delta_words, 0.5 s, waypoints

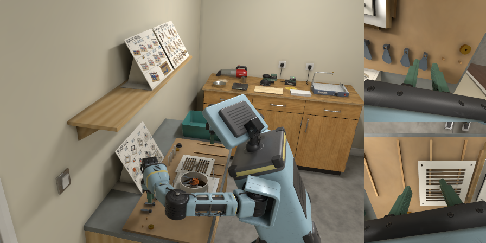R 208 957 1800, -1 100 -2, -3 -2 -100, 60. L -145 1037 1295, -1 100 -1, -25 -1 -97, 26. Base. Camera 1141, 1 42 91, 100 -2 0

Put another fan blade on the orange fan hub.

R right 0 L left 5 down 9 near 3 cw 1
